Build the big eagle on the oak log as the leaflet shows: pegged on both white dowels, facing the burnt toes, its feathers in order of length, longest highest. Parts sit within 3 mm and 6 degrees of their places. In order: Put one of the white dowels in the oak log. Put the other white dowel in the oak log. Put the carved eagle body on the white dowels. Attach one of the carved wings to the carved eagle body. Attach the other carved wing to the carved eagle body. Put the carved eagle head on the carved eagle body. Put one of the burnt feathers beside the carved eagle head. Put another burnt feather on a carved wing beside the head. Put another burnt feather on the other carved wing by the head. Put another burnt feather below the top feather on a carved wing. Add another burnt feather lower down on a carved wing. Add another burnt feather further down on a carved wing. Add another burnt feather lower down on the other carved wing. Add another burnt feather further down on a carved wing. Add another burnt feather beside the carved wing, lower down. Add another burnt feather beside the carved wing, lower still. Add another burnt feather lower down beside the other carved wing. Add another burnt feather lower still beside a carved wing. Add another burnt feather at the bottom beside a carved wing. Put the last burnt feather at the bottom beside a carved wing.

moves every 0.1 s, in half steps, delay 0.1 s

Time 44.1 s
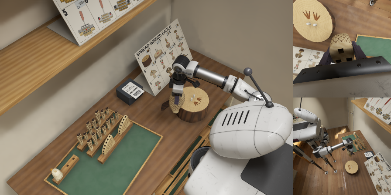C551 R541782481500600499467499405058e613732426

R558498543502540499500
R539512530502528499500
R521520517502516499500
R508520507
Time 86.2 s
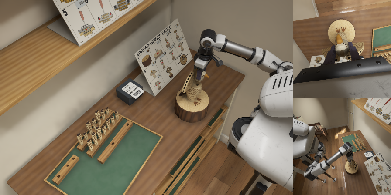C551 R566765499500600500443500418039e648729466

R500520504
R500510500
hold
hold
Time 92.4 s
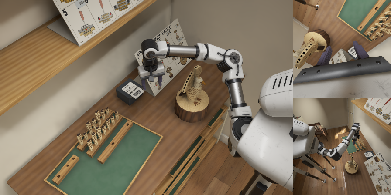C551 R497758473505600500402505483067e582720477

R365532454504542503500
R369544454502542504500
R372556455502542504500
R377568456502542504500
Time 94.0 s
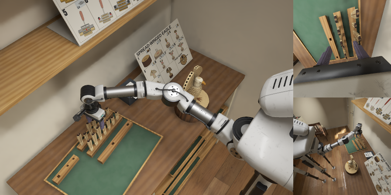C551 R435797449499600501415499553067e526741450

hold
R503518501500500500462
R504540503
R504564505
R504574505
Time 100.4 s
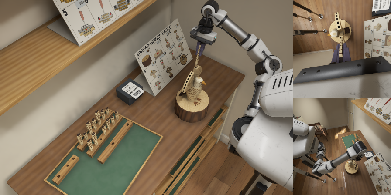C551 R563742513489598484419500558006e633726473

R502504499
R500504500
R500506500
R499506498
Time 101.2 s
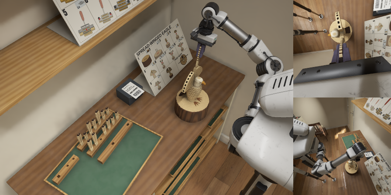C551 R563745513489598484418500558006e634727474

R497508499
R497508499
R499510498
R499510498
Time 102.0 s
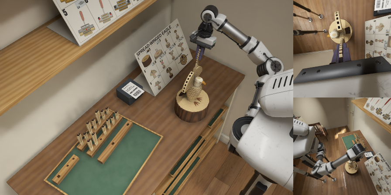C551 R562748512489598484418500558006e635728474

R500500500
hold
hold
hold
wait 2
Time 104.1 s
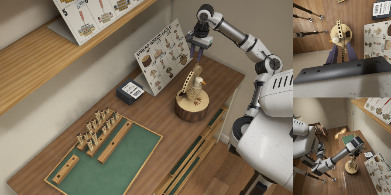C551 R552743502491599485419501558028e630722473

R382530423505498496500
R372532435505498496500e408488521
R365532445505498496500e390490521
R363532450503498496500e378504523
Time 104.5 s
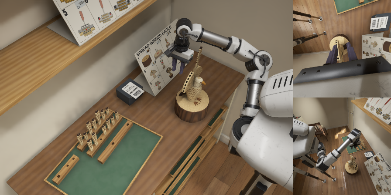C551 R528749487495599489418502556028e611719477

R363530450503500496500e371520522
R364532447505500497500e367520510
R365536445505498497500
R368538441505498497500
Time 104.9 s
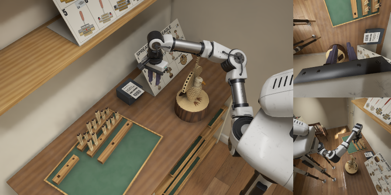C551 R499756476499600492417504556028e584722479

R370544440504498498500
R372550441504498500500
R375560442504498500500
R377566441504498500500
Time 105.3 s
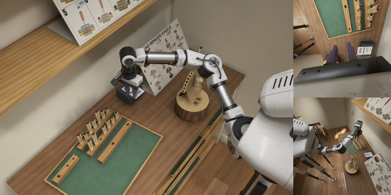C551 R470767462501600495416504554028e558725472

R379572442505498502500
R384576442
R389578444505500502500
R395578448505498502500
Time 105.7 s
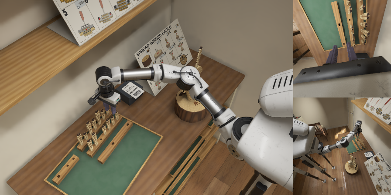C551 R449780451501600497416502554028e535734459

R413572457
R436564468504500503500
R460554481
R479544492
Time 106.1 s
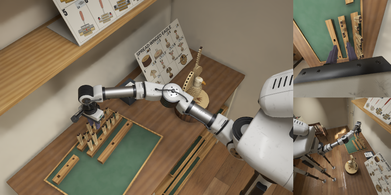C551 R432795442500600501415500553028e522743446

R490534498
R496522502
hold
hold
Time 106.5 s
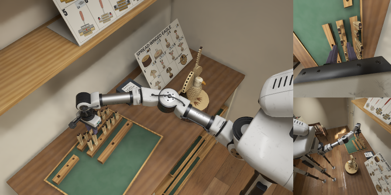C551 R431800442500600501415500553028e521746445

R500500500
hold
R500506500
R500522500
R500542500
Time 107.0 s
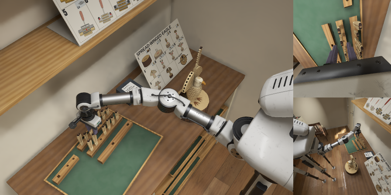C551 R431802442500600501415499553028e521746446

R498560501501500502500
R498570501
R500566500
R500552500
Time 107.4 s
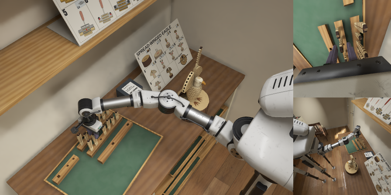C551 R430814442499600501415499553028e521752448

R500534500
R500522500
hold
hold
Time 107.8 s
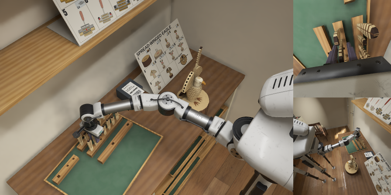C551 R431821442499600501415499553028e521755448

hold
hold
R500500500500500500472
hold
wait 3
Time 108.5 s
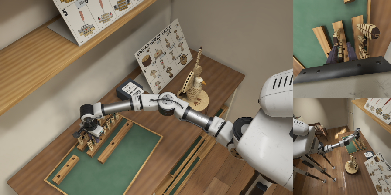C551 R430821442499600501415499553020e521755448

hold
hold
R498492501
R498480501
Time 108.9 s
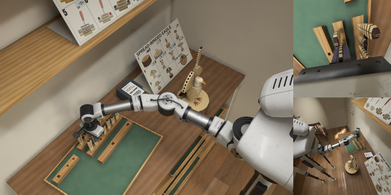C551 R431820442499600501415499553006e521755448

R500460500
R504442503
R519420511500500500500
R538404520497500499500
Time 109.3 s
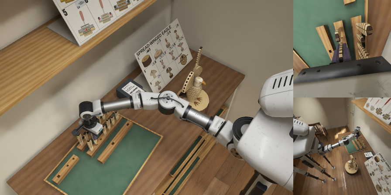C551 R432809443499600501415499553006e523749449

R559394532496500497500
R576390544496500497500
R588394551495500498500
R597400556495502498500
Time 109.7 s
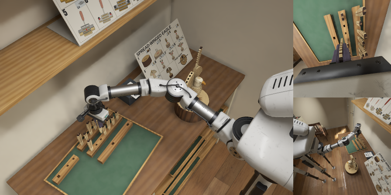C551 R444789449499600499415500553006e536736461

R602408560495502498500e594456557
R604414561496502500500
R609424566495500503500
R614432568495500503500
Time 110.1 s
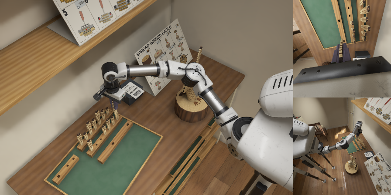C551 R468769464498600495416501554006e558726472

R618444572493502503500
R621456573492502506500
R623466577490502507500
R621470577490502507500
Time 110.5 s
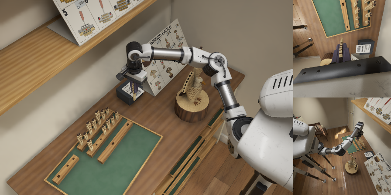C551 R489759477494599491417500555006e584723480

R618472581490500507500e611518518
R617474584490500507500
R615472589487502506500
R614468590487502506500
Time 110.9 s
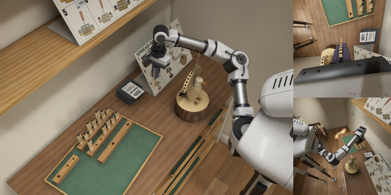C551 R514753493488598485417499556006e605727482

R612466586487500506500
R615466583489500505500
R618468575489502505500
R620472565490502507500
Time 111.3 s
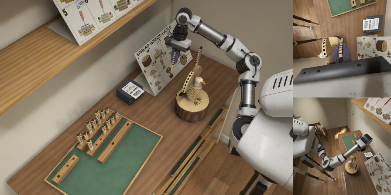C551 R541745513483595475418500557006e617728481

R609480552490502507500
R593488538491502504500
R568502523495502503500
R545514512496500502500e529496486
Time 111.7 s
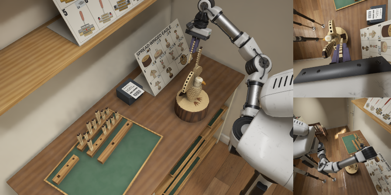C551 R559743521479593470419501558006e626727477

R523520502
R505518497
R498512496
R497506499
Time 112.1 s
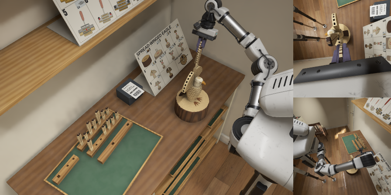C551 R563746522479593469418501558006e629728476

R500502500
hold
hold
R503500496
R506500495
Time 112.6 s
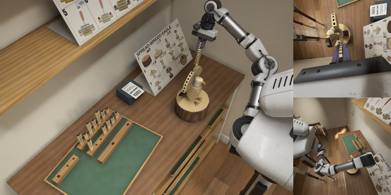C551 R563747521479593469419501558006e630728476

R508500494
R510502493
R510502493
R510502493
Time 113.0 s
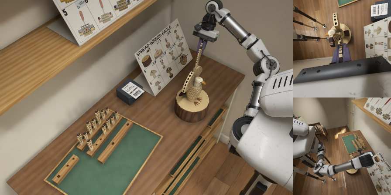C551 R565747520479593469419501558006e632728475

R508500494
R507502497
R504502498
R501504497
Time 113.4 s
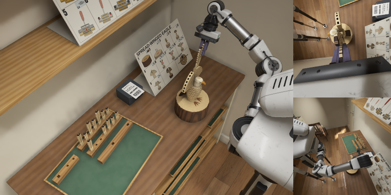C551 R567747519479593469419501558006e634728474

R499506498
R499506498
R499506498
R499504498
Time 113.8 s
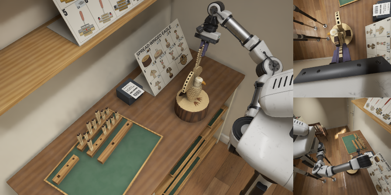C551 R567749518479593469418501558006e635729474

R499506498
R499508498
R498508496
R498508496
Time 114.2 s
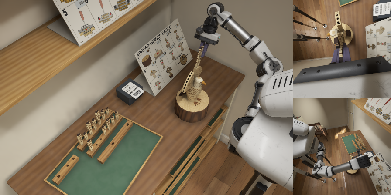C551 R566750518479593469418501558006e635730474

R499508498
R497508499
R496508497
R496508497
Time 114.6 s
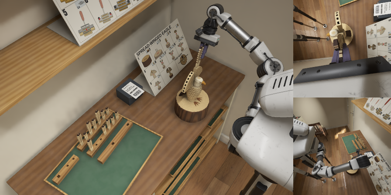C551 R566751517479593469419501558006e636730474

R499508498
R499506498
R500500500
hold
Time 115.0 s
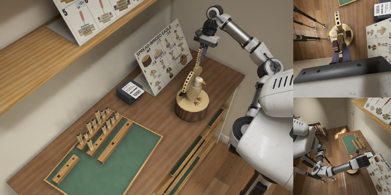C551 R566752517478593469419500558006e636731474

hold
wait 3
R500500500500500500522
hold
hold
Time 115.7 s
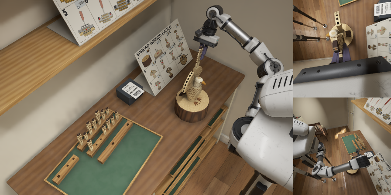C551 R566752517479593469418501558006e636731474

hold
hold
hold
hold
R502494504
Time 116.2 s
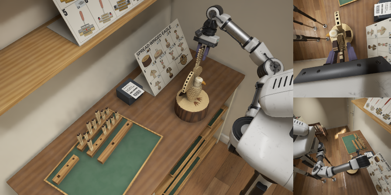C551 R566752517479593469418501558028e636731474

R505484506
R507468510502500504500
R509454514505498506500
R512436516514490515500
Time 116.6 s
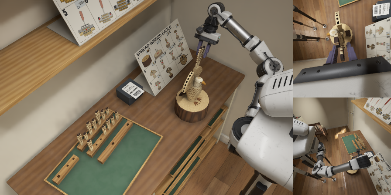C551 R567746519477593470418498558028e635728474

R512420516525482526500
R509420505530476530500
R501430488530472526500
R488452466526466517500
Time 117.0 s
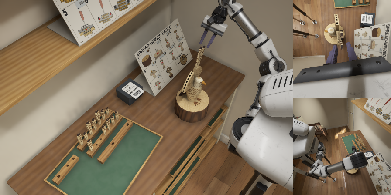C551 R568729520462591485412470538028e638725471

R477470442521458508500
R464496424518450500500
R453520416518442496500
R439546418520432495500
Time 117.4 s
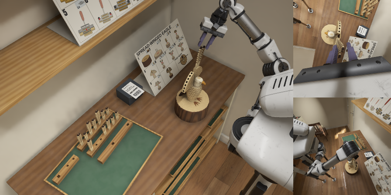C551 R562728506467593485406467504028e639726470

R426566424522422496500
R420574430522418496500e467514524
R422570433518422496500e458506524
R434560441514432496500
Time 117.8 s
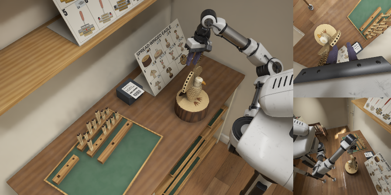C551 R546742491479597484418474448028e633729475

R445550453510444498500
R459538469507458497500
R470528474505468497500e473498508
R480520481504478498500e487488500
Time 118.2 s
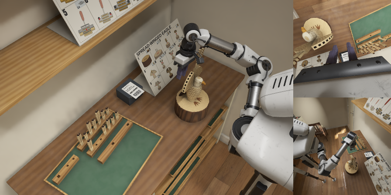C551 R536751483487598485440480423028e625732480

R485512487502486499500e496484495
R493506494500492500500e498488496
hold
R500500500
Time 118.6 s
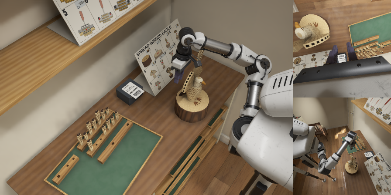C551 R535753481489598485446481418028e624730479

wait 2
B500501500
B501505500
B501510500
B502514500
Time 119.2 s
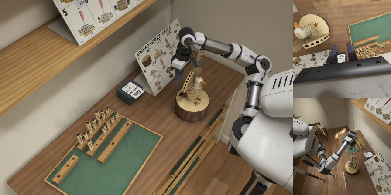C551 R533753479488598484446481418028e623730478

B503518500
B504523500
B504527500
B504531500
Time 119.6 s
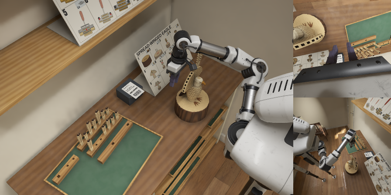C551 R526753474488598484446481418028e616730472

B505534501
B505537501
B506539500
B506541500
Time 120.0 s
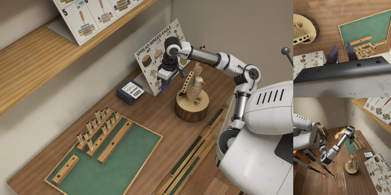C551 R515753463489598484446481418028e605730461

B506543500
B506544500
B507545500
B507546501
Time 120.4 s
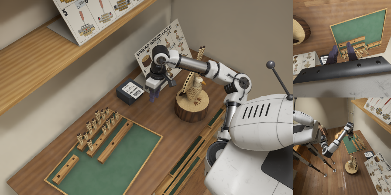C551 R502753450489598485446481418028e591730449

B507546501
B507545500
B507544500
B506543500
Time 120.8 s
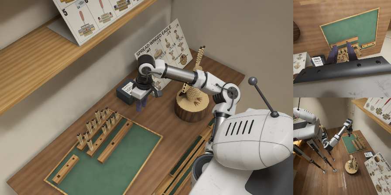C551 R487753437489598484446481418028e577730436

B506541500
B505538500
B505535500
B505532500
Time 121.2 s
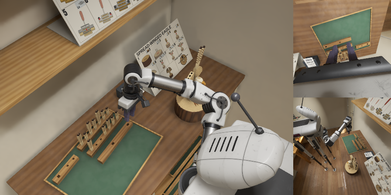C551 R474753425489598485446481418028e565730425

B504529500
B503525501
B503521501
B503517500
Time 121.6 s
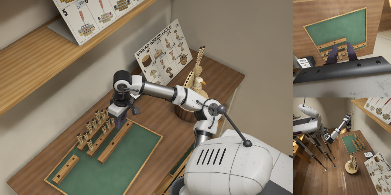C551 R467753418489598485446481418028e557730417

B502513500
B501508500
hold
hold
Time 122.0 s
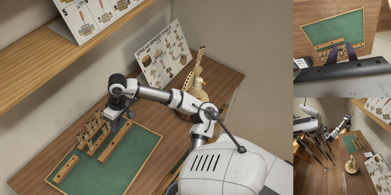C551 R464753415489598485446481418028e554730414

hold
hold
hold
hold
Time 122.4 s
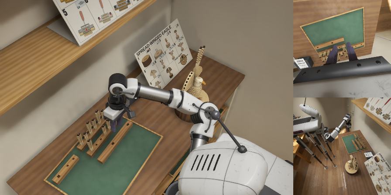C551 R465753416489598484446481418028e554730415

hold
R493508512503490501500
R484518527505478502500
R474530548506464504500
R464542564508452503500e461516516
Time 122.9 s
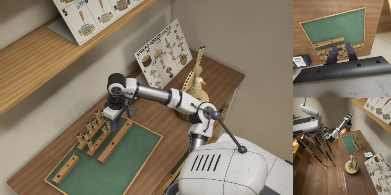C551 R462755419489598486455482412028e551733417

R455552581512438503500e452514516
R447560594515428504500e440516518
R443566603513422505500e433514517
R440568606515418504500e427520515
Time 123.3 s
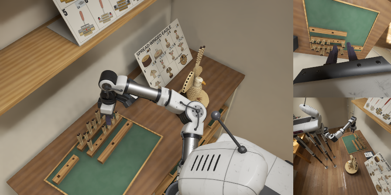C551 R451768440493599490507490401028e538736420

R441566608514418502500e417528513
R442568605513418500500
R443566600513422500500
R448562591512428501500
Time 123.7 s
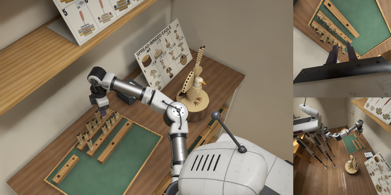C551 R441781459497600495555498417028e520742423

R458554575509442500500
R468546558508456498500
R479540539506472499500
R488536521504484500500
